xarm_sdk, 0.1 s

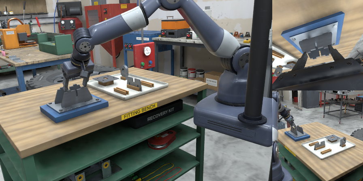R 544 443 116, 52 -6 -85, 12 99 0, 76. Base. Camera -311 961 393, 67 -68 -31, -72 -69 -5
arm.set_servo_cartesian([543.6, 443.4, 115.7, 179.9, 31.6, 173.0])
arm.set_gripper_position(584)
base.move(0.0, 0.0, 0.0)

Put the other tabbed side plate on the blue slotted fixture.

arm.set_servo_cartesian([543.3, 443.2, 114.2, 180.2, 31.7, 173.1])
arm.set_gripper_position(509)
base.move(0.0, -0.1, 0.0)
